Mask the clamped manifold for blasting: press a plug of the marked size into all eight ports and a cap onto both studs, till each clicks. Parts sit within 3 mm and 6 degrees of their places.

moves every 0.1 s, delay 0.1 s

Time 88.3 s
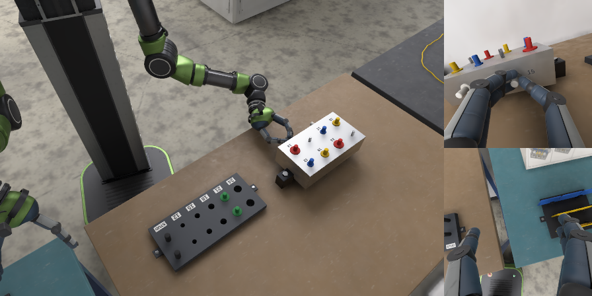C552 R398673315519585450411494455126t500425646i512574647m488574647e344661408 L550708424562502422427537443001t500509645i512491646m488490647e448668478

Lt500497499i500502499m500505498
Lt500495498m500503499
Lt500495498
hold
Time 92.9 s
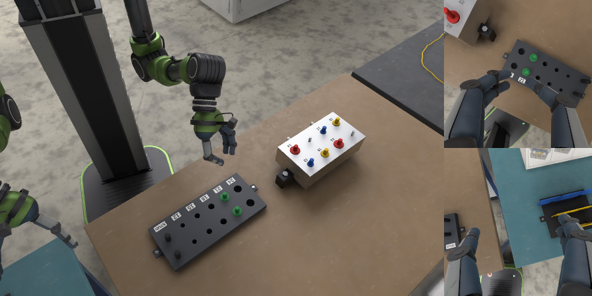C552 R398673315519585450411494455126t500425646i512574647m488574647e344661408 L496680383531594483451500413024t500522645i512480646m488480646e443668468

L461505457509490521500
L459507454509490521500
L456511451507491517500
L455514449505494513500
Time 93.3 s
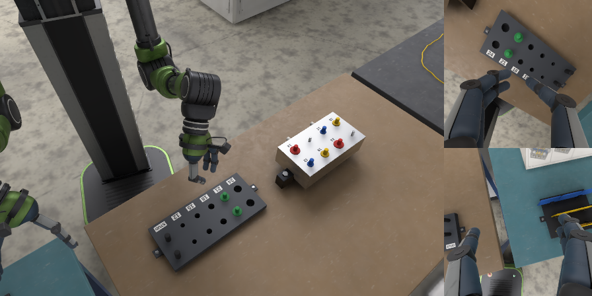C552 R398673315519585450411494455126t500425646i512574647m488574647e344661408 L482682369509600496461500408024t500522645i512480646m488480646e448665454

L454519449503496508500
L454524450
L457532454
L463539460
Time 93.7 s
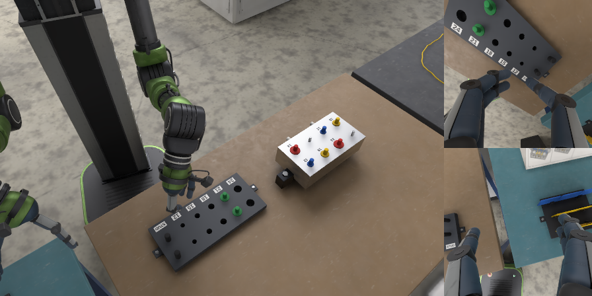C552 R398673315519585450411494455126t500425646i512574647m488574647e344661408 L467689352500600501466501406024t500522645i512480646m488480646e447662445

L474541472
L486538484
L495526494
hold
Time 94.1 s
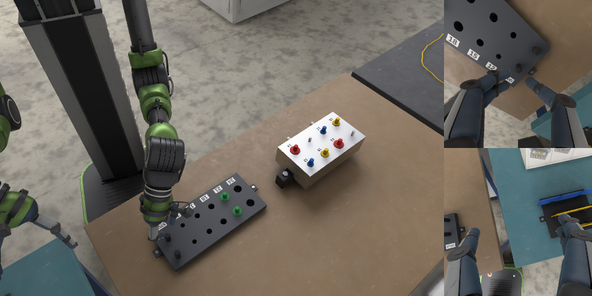C552 R398673315519585450411494455126t500425646i512574647m488574647e344661408 L459702343500600501466501406024t500522645i512480646m488480646e445661442

hold
hold
hold
hold
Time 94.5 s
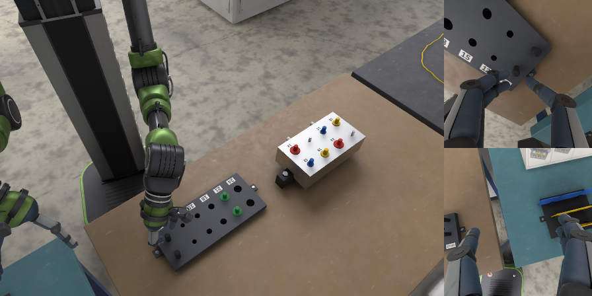C552 R398673315519585450411494455126t500425646i512574647m488574647e344661408 L459704343500600500466500406024t500522645i512480646m488480646e445661443

hold
L500511501
L500522502t500497500i500502500m500503500
L500527502t500497499i500501500m500502500
L500524501t500498500i500502500m500502500
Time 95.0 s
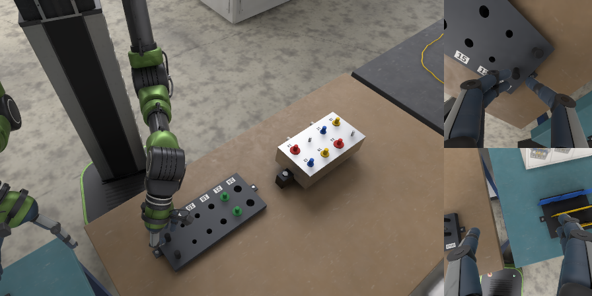C552 R398673315519585450411494455126t500425646i512574647m488574647e344661408 L459709343500600500466500406021t500520645i512481646m488481646e445661443

L500515501t500498500m500501500
Lt500500501
Lt500498500i500501500m500502500
Lt500497500i500502500m500503500
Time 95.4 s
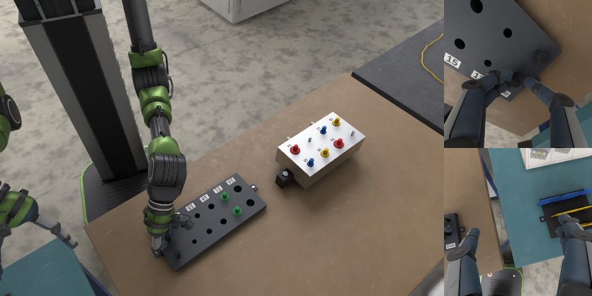C552 R398673315519585450411494455126t500425646i512574647m488574647e344661408 L459713343500600500466500406019t500519646i512483646m488482646e445662444

Lt500495500i500504500m500504500
Lt500495500m500504500
Lt500495500i500504500m500504500
Lt500495500i500504500m500504500
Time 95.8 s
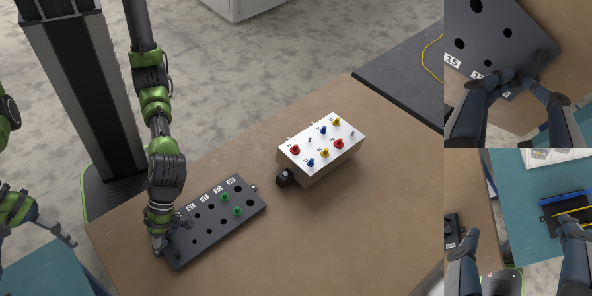C552 R398673315519585450411494455126t500425646i512574647m488574647e344661408 L459713343500600500466500406010t500513645i512486646m488486646e445662444

Lt500495500m500504500
Lt500499500i500499500m500501500
Lt500497498i500501499m500502499
Lt500494496i500504498m500505497
Lt500492496i500506498m500506497
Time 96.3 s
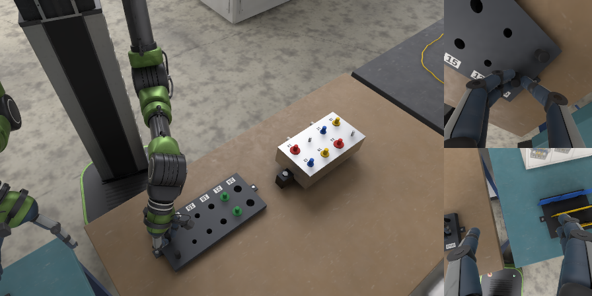C552 R398673315519585450411494455126t500425646i512574647m488574647e344661408 L459713343500600500466500406007t500511645i512487646m488487647e445662444

Lt500494497m500506498
Lt500495498
hold
hold
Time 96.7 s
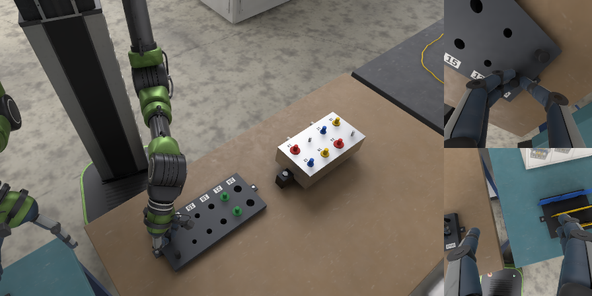C552 R398673315519585450411494455126t500425646i512574647m488574647e344661408 L459713343500600500466500406005t500510644i512487646m488489646e445662444

L502487502
L506474505499499499500
L520465512495498498500
L534465522490496497500
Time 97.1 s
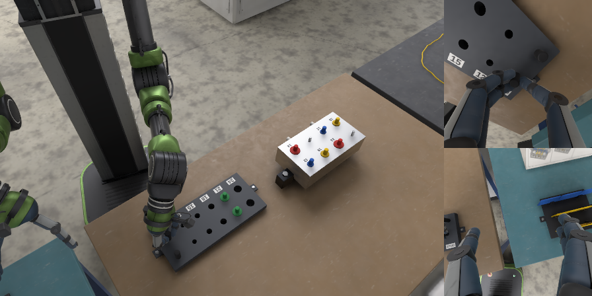C552 R398673315519585450411494455126t500425646i512574647m488574647e344661408 L460708344500600499466500406005t500510644i512487646m488489646e445662445

L546469529485495496500
L551474533481494494500
L553478534480493492500
L554480534480492491500
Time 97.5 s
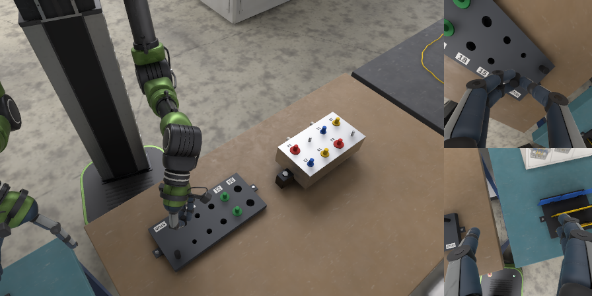C552 R398673315519585450411494455126t500425646i512574647m488574647e344661408 L475699352506598482471485405004t500510644i512487646m488489646e445666459

L556482534482491490500
L558483534486491491500
L559484535491490493500
L560485535496490495500
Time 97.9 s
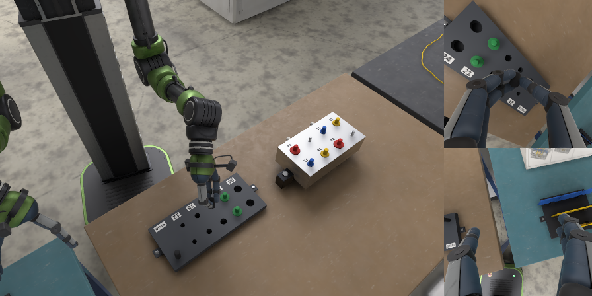C552 R398673315519585450411494455126t500425646i512574647m488574647e344661408 L494693362517592465478469408004t500510644i512488646m488489646e442668469

L560486534499489496500
L560487534501489497500
L561487534501489497500
L561488535501489497500
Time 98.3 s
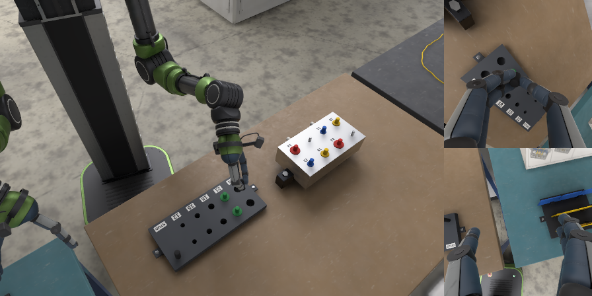C552 R398673315519585450411494455126t500425646i512574647m488574647e344661408 L514688373525590466488468406004t500510644i512488646m488489646e446667469

L560488535501489497500t500496499i500506498
L560488535501489498500
L560489535501489498500
L561490535501489498500
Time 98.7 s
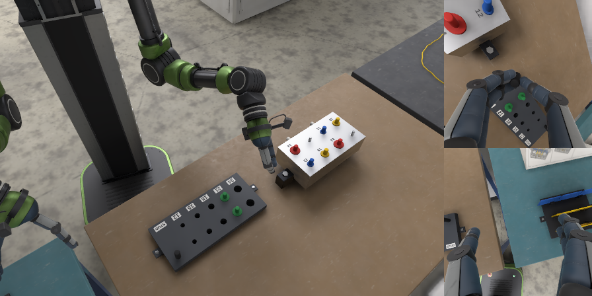C552 R398673315519585450411494455126t500425646i512574647m488574647e344661408 L535685384531590470499469405005t500511645i512488646m488489646e452666466

L561491535501489497500
L561491535501489498500t500494498
L561491535503490501500
L561491534505490505500
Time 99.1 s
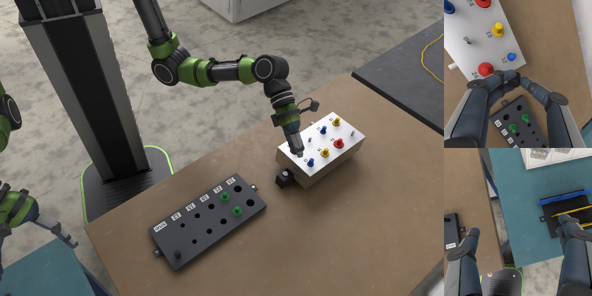C552 R398673315519585450411494455126t500425646i512574647m488574647e344661408 L555682395536590475510469405005t500511645i512488646m488489646e463664465

L561492533508491510500
L559493532510491515500
L557494530510492518500
L555495530510493520500
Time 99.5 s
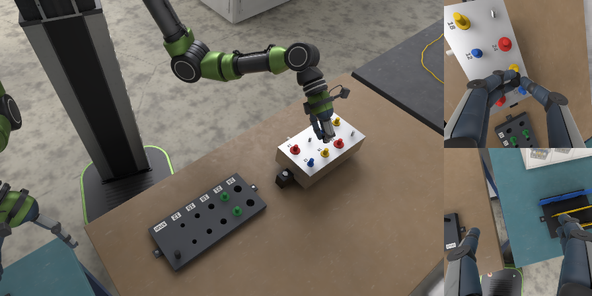C552 R398673315519585450411494455126t500425646i512574647m488574647e344661408 L575680406527595486522480405005t500511645i512488646m488489646e482654460

L556497530510493520500
L555500531509494518500
L545505526506495513500
L532509520503496508500
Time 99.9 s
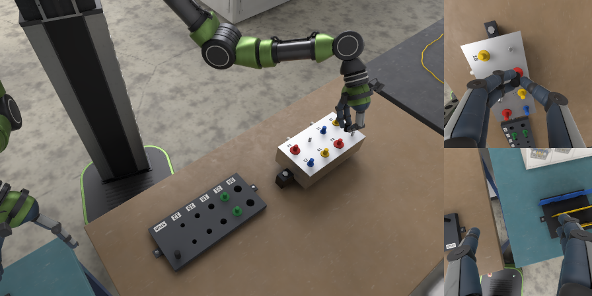C552 R398673315519585450411494455126t500425646i512574647m488574647e344661408 L594681415505600498532496405005t500511645i512488646m488489646e505636458

L517508512
L506504506501499501500
hold
hold
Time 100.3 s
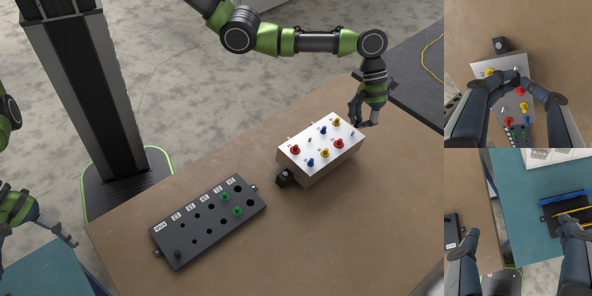C552 R398673315519585450411494455126t500425646i512574647m488574647e344661408 L600683419500600500535500406005t500511645i512488646m488489646e510630458

hold
hold
L499499501
L499500501
L498507501
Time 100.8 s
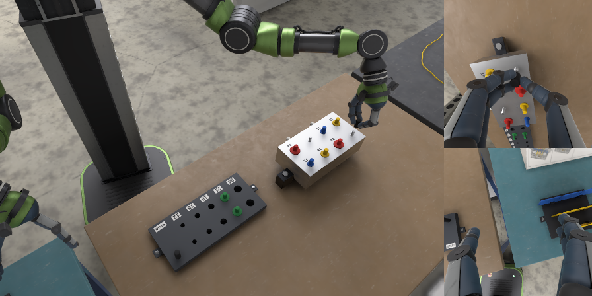C552 R398673315519585450411494455126t500425646i512574647m488574647e344661408 L600684419500600500535500406005t500511645i512488646m488489646e510629458

L498514500501499501500
L498518500
L499517500
L498516501500500500500
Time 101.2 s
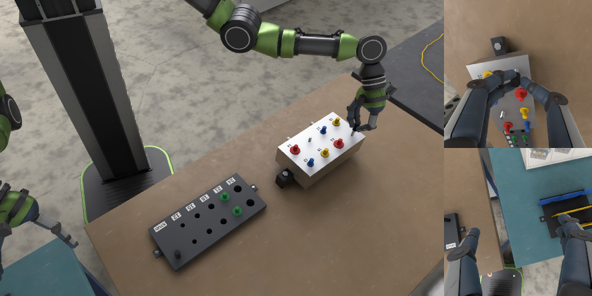C552 R398673315519585450411494455126t500425646i512574647m488574647e344661408 L600689419499600501535502406005t500511645i512488646m488489646e511629458

L498514501
L498509501
hold
L499501501
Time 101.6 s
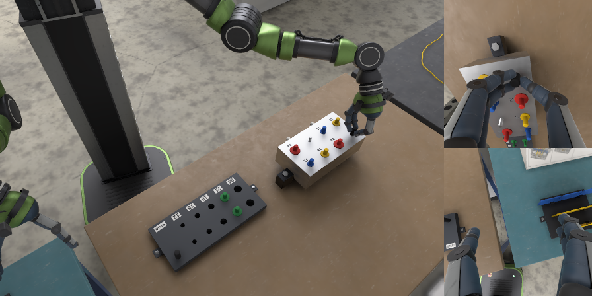C552 R398673315519585450411494455126t500425646i512574647m488574647e344661408 L600693419499600501535501406005t500511645i512488646m488489646e511628458

hold
hold
hold
L499499501t500489495i500510496m500508497
L499500501t500482491i500516493m500514494
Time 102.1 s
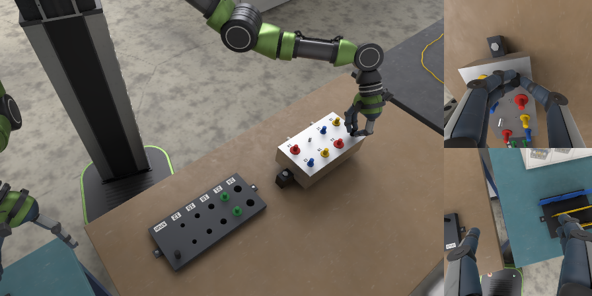C552 R398673315519585450411494455126t500425646i512574647m488574647e344661408 L600693419499600501535501406005t500510645i512488646m488489646e511628458

L499501501t500480489i500517492m500515493
L499501501i500517492m500515493
L499503501t500481490m500515493
L499504501
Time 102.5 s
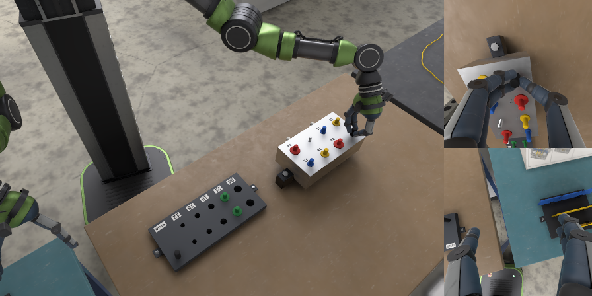C552 R398673315519585450411494455126t500425646i512574647m488574647e344661408 L600694419499600501535501406002t500509644i512489646m488490646e511628458

L499507501
L499509501
hold
hold
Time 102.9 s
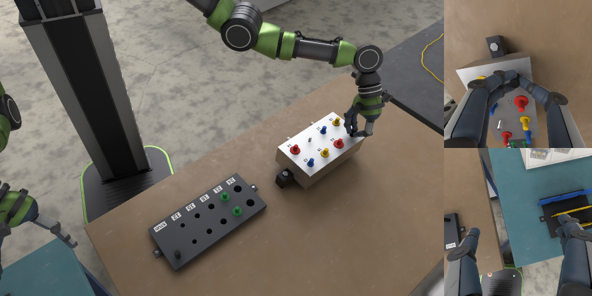C552 R397673315519585450411494455126t500425646i512574647m488574647e344661408 L600694419500600501535501406002t500509644i512490645m488490645e511627458

L499503501
L499499501
L499496502
L499494502
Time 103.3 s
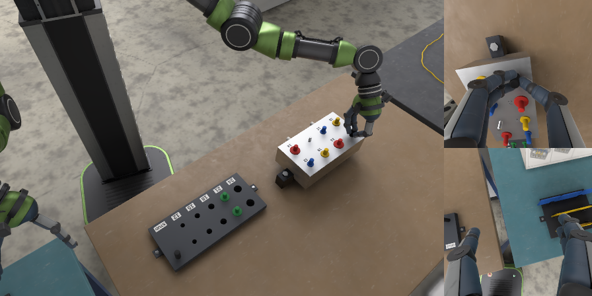C552 R398673315519585450411494455126t500425646i512574647m488574647e344661408 L600694419499600501535501406002t500509644i512490645m488490645e511628458

hold
hold
hold
L499495501
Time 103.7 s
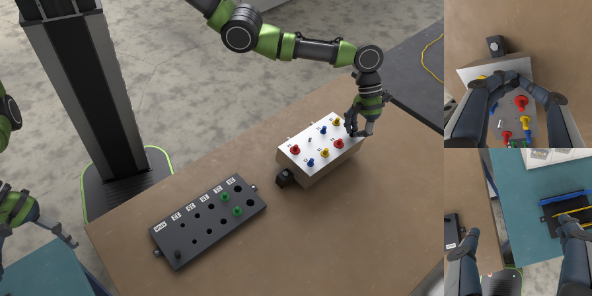C552 R398673315519585450411494455126t500425646i512574647m488574647e344661408 L600694419499600501535502406002t500509644i512490645m488490645e511628458

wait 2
Lt500491496i500509496m500508497
Lt500501500i500501500m500501500
Lt500501500i500499500m500499500
Lt500502500i500497500m500497500
Lt500502499i500497499m500497499
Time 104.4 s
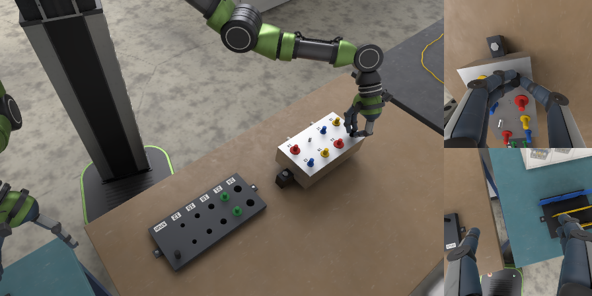C552 R398673315519585450411494455126t500425646i512574647m488574647e344661408 L600694419499600501535501406006t500512645i512488646m488488646e511628458

hold
Lm500499499
hold
L498492500t500506501i500496501m500495500
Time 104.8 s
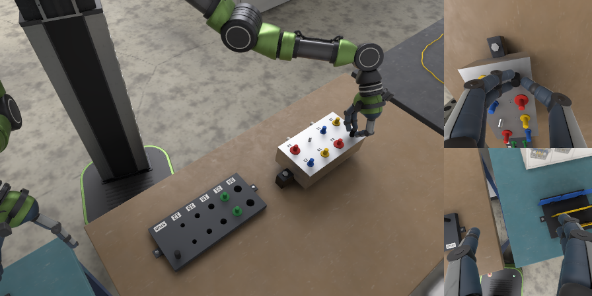C552 R398673315519585450411494455126t500425646i512574647m488574647e344661408 L600693419499600501535501406011t500513644i512486645m488485646e511628458

L497479500t500507501i500495501m500493500
L489470494499501498500m500494501
L473468485498503494500t500504501i500497501m500498501
L458474475495505489500
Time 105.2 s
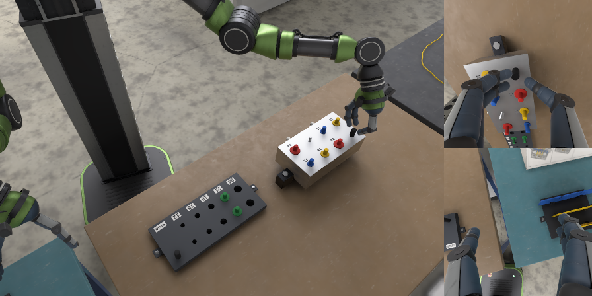C552 R398673315519585450411493455126t500425646i512574647m488574647e344661408 L598686417502600500534500406023t500520645i512481646m488479646e507633458

L448482470493506484500
L444489468491506481500i500499500
L444494468490506480500
L443497467489507481500
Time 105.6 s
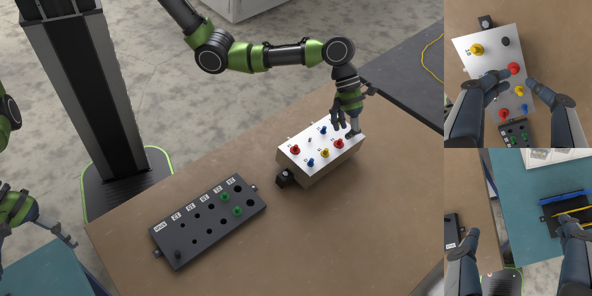C552 R398673315519585450411494455126t500425646i512574647m488574647e344661408 L582681407521597491526485405024t500521645i512480647m488480646e487651459

L441499465488508482500
L439501464490509486500
L439502462492509491500
L439503462495509496500
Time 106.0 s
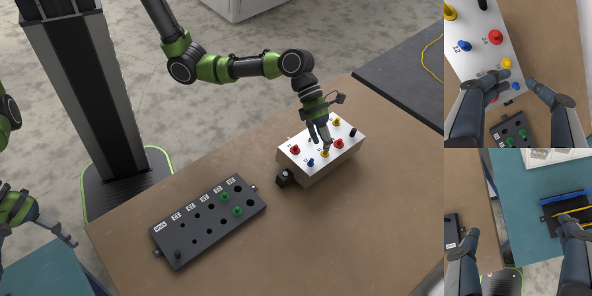C552 R398673315519585450411494455126t500425646i512574647m488574647e344661408 L563681395536591477514471405024t500521645i512480646m488480646e467662462

L439504461497510499500
L439505461498510501500
L439506461499511502500
L439506461499511502500
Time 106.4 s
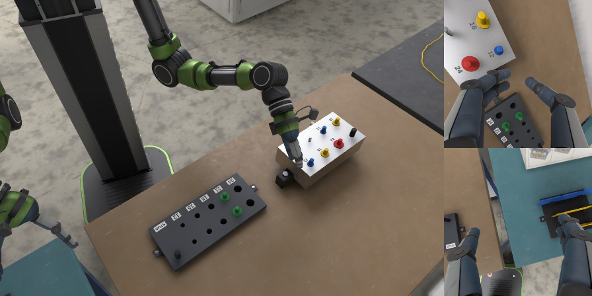C552 R398673315519585450411494455126t500425646i512574647m488574647e344661408 L543683382533590471503469405024t500521645i512480646m488480646e457665463

L440507462499511502500
L440507462498511502500
L440508462498511503500
L440508461498511503500
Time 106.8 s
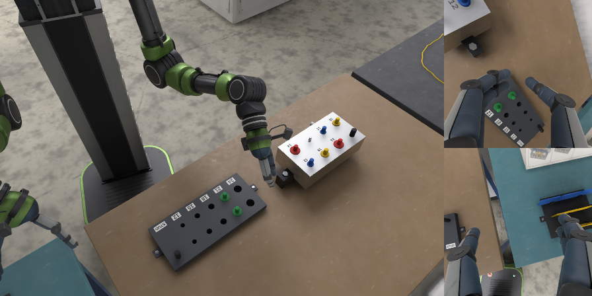C552 R398673315519585450411494455126t500425646i512574647m488574647e344661408 L523686369528590467492467406024t500521645i512480646m488480646e451666463

L440509461498510502500
L440510461500510503500
L441511462502510504500
L442511461506510507500
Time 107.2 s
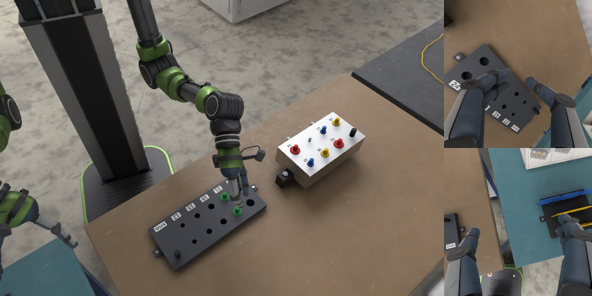C552 R398673315519585450411494455126t500425646i512574647m488574647e344661408 L504689356521591464483467407024t500521645i512480646m488480646e448666461

L443511461512509509500
L445512462517508510500
L447512463520508510500
L448514464520507509500
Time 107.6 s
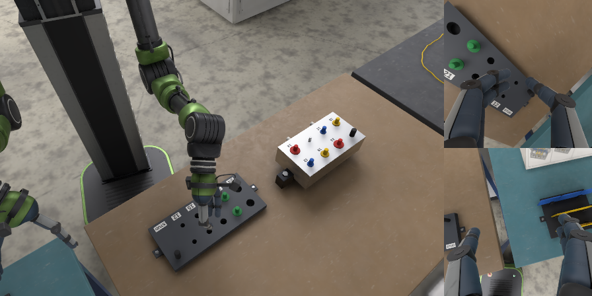C552 R398673315519585450411494455126t500425646i512574647m488574647e344661408 L485694343508597478476481405024t500521645i512480646m488480646e450663449

L447517464520507507500
L452520468517506506500
L463522476511505504500
L476519486506503502500
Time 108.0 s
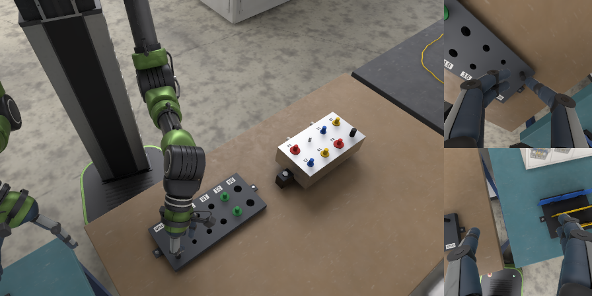C552 R398673315519585450411494455126t500425646i512574647m488574647e344661408 L470700333501600498470498405024t500521645i512480646m488480646e450656433

L488512494
hold
hold
hold
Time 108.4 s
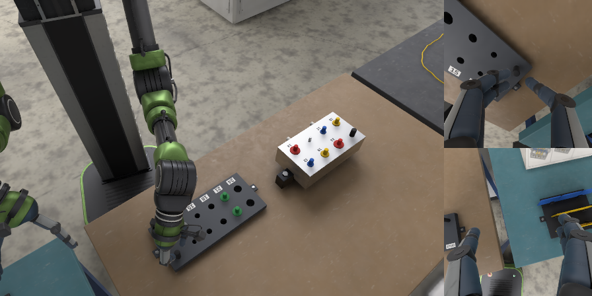C552 R398673315519585450411494455126t500425646i512574647m488574647e344661409 L467704331500600500469500405024t500521645i512480646m488480646e449655431

hold
L499512501
L499523502t500498500i500503500m500503500
L499528502t500497499i500502499m500502499
L500524501t500498500i500502500m500502500
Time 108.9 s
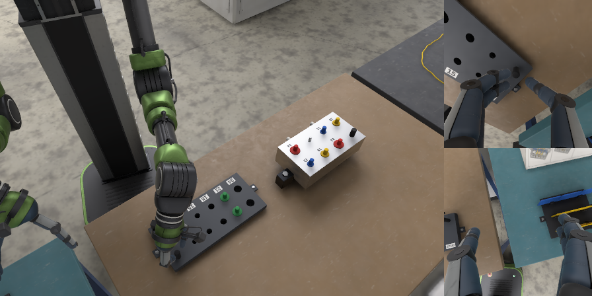C552 R398673315519585450411494455126t500425646i512574647m488574647e344661408 L466708331500600500469500405022t500520645i512481646m488481646e449655432

L500515501t500497500i500502500m500502500
Lt500500501i500501501m500501501
Lt500498500i500502500m500502500
Lt500496500i500503500m500503500
